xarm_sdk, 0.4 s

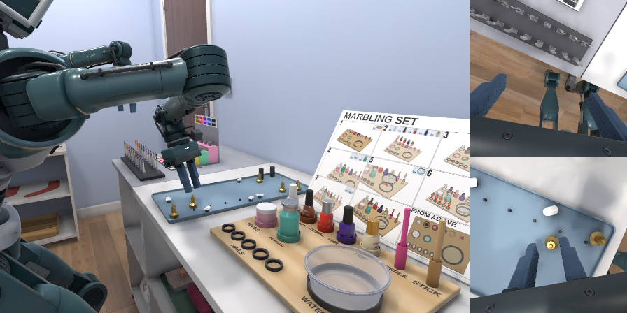R 384 -213 67, 12 -28 -95, -94 -35 -1, 30. L 393 223 263, 0 0 -100, 0 -100 0, 110. Base. Camera -36 -863 335, 65 72 -23, 74 -67 -1
right.set_servo_cartesian([383.8, -213.4, 67.3, -179.4, -17.8, -69.7])
right.set_gripper_position(230)
left.set_servo_cartesian([393.0, 223.2, 263.0, -180.0, 0.0, 0.1])
left.set_gripper_position(850)
base.move(0.0, 0.0, 0.0)

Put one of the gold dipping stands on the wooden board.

right.set_servo_cartesian([383.0, -214.1, 53.9, -179.3, -17.7, -69.6])
left.set_servo_cartesian([392.9, 223.3, 262.8, -180.0, 0.0, 0.1])
base.move(-0.1, -0.2, 0.0)
